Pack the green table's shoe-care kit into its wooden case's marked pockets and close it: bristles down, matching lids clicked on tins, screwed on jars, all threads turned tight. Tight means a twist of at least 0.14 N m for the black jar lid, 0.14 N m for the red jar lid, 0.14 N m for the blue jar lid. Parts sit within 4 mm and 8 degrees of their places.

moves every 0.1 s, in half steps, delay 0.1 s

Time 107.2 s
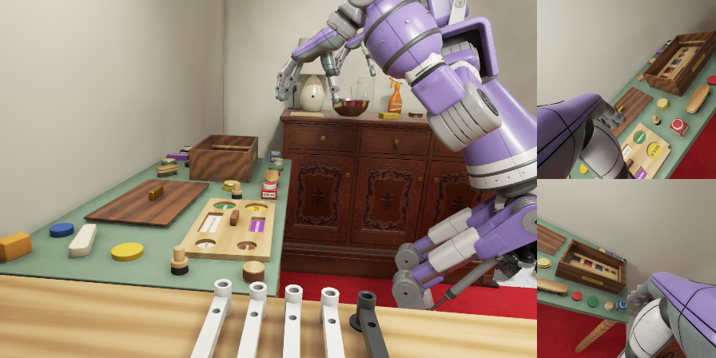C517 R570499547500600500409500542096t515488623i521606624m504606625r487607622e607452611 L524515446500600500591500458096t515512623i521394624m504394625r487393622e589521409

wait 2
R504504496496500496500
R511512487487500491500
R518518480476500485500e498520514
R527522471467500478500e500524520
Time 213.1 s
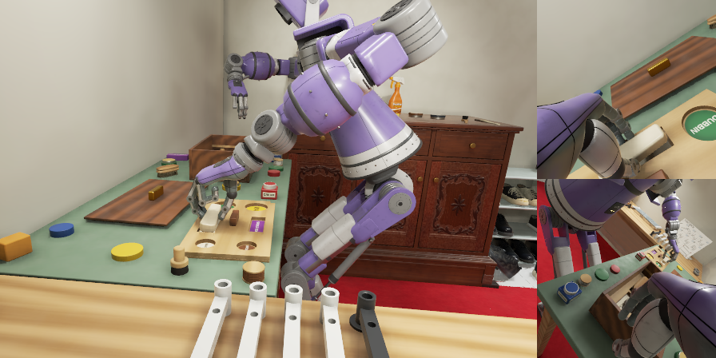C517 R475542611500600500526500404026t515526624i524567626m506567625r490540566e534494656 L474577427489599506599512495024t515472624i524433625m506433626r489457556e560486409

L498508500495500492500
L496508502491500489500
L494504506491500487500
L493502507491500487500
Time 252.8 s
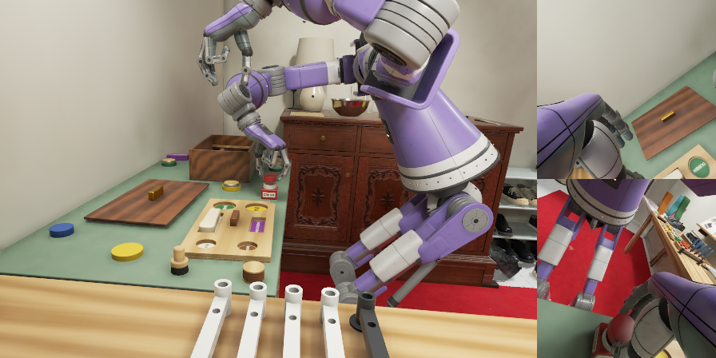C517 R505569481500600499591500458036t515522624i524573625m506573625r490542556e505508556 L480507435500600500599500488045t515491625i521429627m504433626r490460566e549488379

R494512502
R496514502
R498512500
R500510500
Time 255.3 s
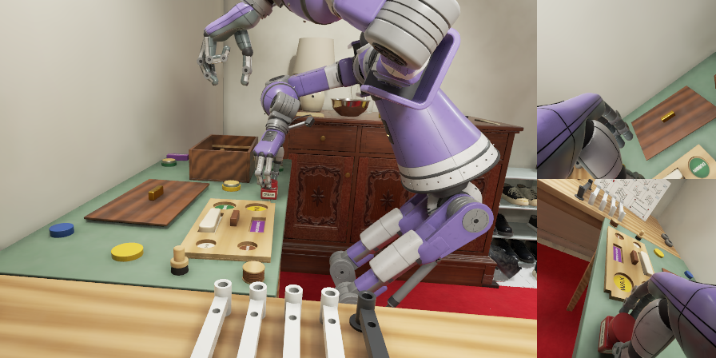C517 R505574482500600499447500415035t514523624i524573625m506574625r490542556e513516579 L480507435500600500599500488045t515491625i521429627m504433626r490460566e549488379

R500510500500598500500e507568435
R502510500500596500500e504558421
R502510500502596500500e501546412
R502510500502596500500t504517496i498491499r500501500e508544407
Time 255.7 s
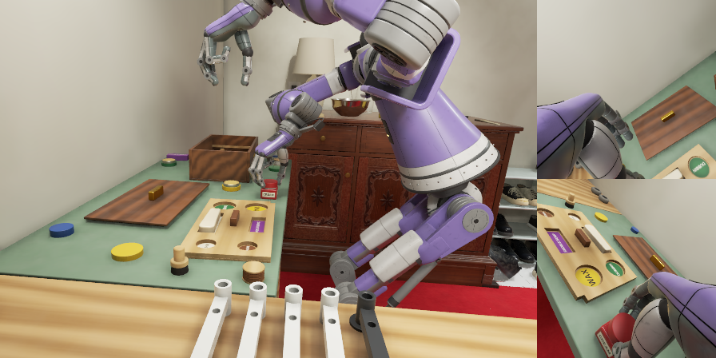C517 R505574482500600498405499468035t514523624i524573625m506574625r490542556e514529568 L480507435500600500599500488045t515491625i521429627m504433626r490460566e549488379

R502510500502596500500e500520406
R502510500502586500500e471452410
R502510500502574500500e457406417
R500506500502568500500e468406426
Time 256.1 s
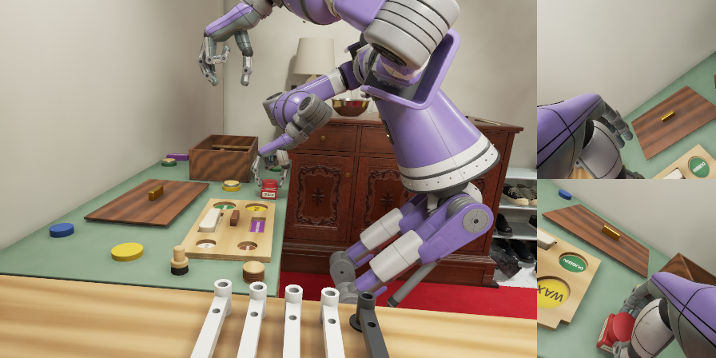C517 R505574482499600499405499530035t515523624i524573625m506574625r490543556e512530549 L480507435500600500599500488045t515491625i521429627m504433626r490460566e549488379

R500504500502560498500e485434439
R500502500502544498500e493460458
R500502502500522498500
hold
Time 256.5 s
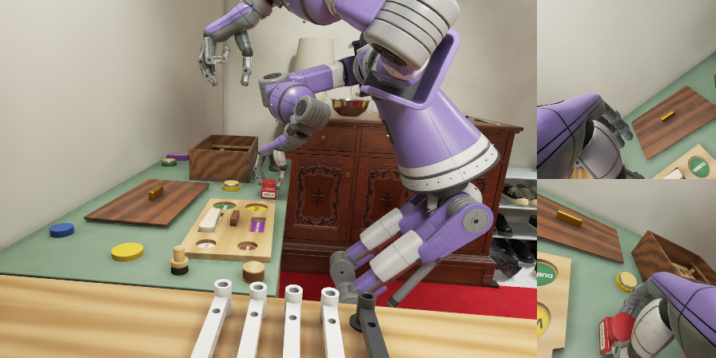C517 R505574482499600499422500563035t516523624i524573625m506574625r490543556e507515537 L480507435500600500599500488045t515491625i521429627m504433626r490460566e549488379

hold
hold
Rt501509498i499494499m500496499
R500502500502498500500t500501500i500499500m500499500
Rt500499500i500501500m500501500
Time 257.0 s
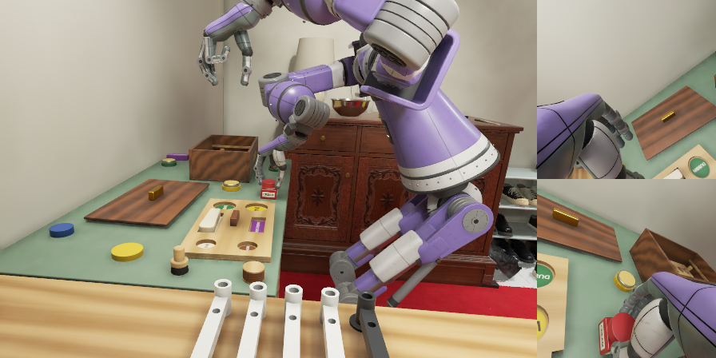C517 R505574482499600499422500563036t516522624i524573625m506574625r490543556e507515537 L480507435500600500599500488045t515491625i521429627m504433626r490460566e549488379

R502502500500502500500t500499500i500502500m500502500
R502500500t500499500i500502500m500502500
R500498500500498498500t500498500i500503500m500503500
R500496500500480500500t500494500i500505500m500505500r500499503e497498514
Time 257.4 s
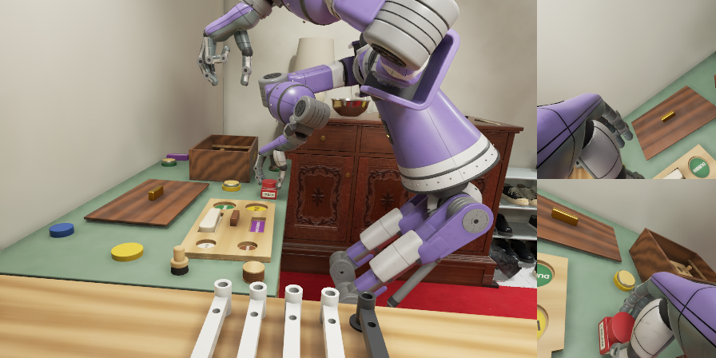C517 R506574482500600500422500563041t516520624i524576626m506576625r490543556e507515537 L480507435500600500599500488045t515491625i521429627m504433626r490460566e549488379

R500496500500460500500i499504500r500499505e498506530
R500498502500436500500t499495500m500502500r500499505e498518554
R498500502500418500500r500499505
R498500502500408500500r500499505
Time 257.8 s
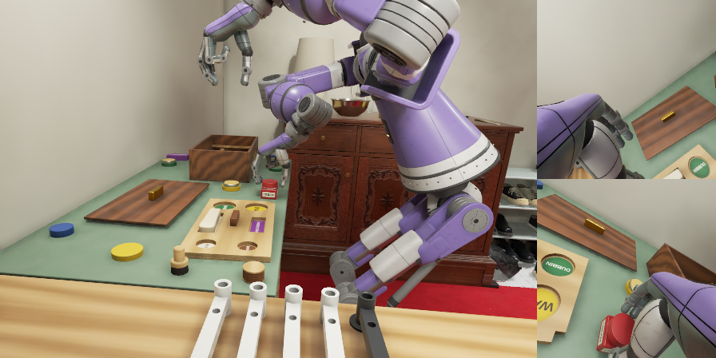C517 R506574482500600500403500526051t515514624i523580626m506580625r490542561e506516546 L480508435500600500599500488045t515491625i521429627m504433626r490460566e549488379

R498498502500404500500r500499504
R498500502498404500500r500499503e497448585
R498500502498406500500
R498498500500406500500e506446576
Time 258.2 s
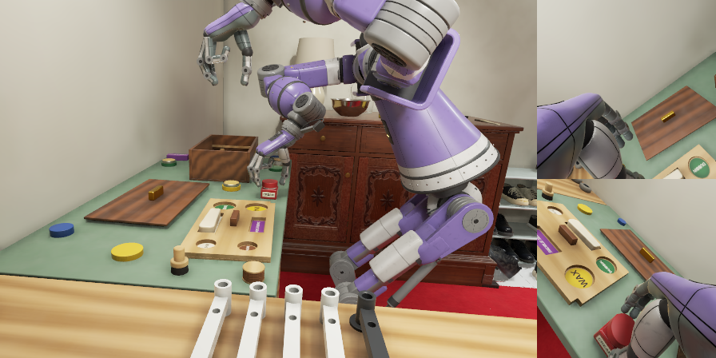C517 R505574482499600500406499466052t515514624i523580626m506580625r490540566e505508558 L480507435500600500599500488045t515491625i521429627m504433626r490460566e549488379

R498498500500404498500
R500500500500406498500e507434542
R500500500498406498500e503410514
R500500500498410498500e500384470 Le502496502
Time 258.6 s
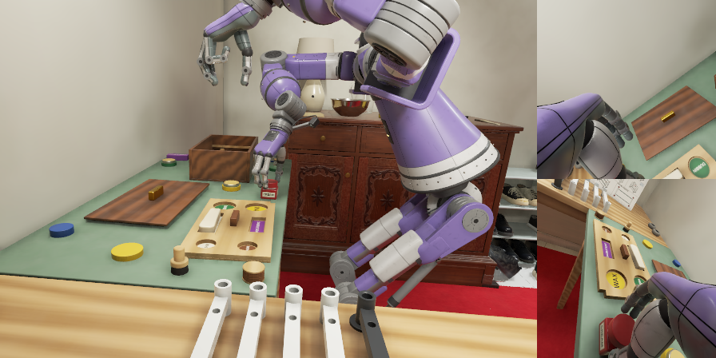C517 R505574482499600500448500414052t515514624i523580626m506580625r490540566e506497571 L480507435500600500599500488045t515491625i521429627m504433626r490460566e549488379

R498498498498416498500
R496496498498426498500
R492496499498436500500e526386353
R492496499500440500500e522440396
